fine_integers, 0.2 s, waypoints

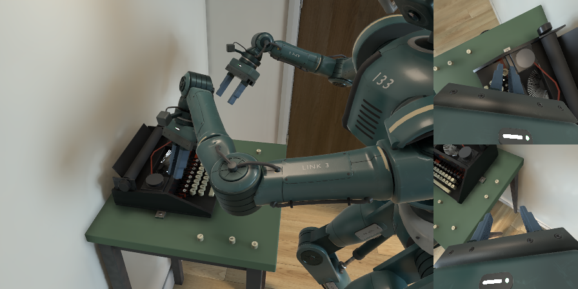R 492 -318 901, 49 48 -73, 70 -71 1, 60. L 535 86 904, 19 41 -89, 80 -59 -10, 13. Base. Camera 282 700 1444, 19 -79 -58, -98 -22 -3
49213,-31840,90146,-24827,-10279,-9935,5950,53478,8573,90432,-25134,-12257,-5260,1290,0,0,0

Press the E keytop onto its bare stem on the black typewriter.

49228,-31842,90095,-24814,-10277,-9943,5950,52505,5793,89848,-21648,-15317,-5971,0,8,-20,0
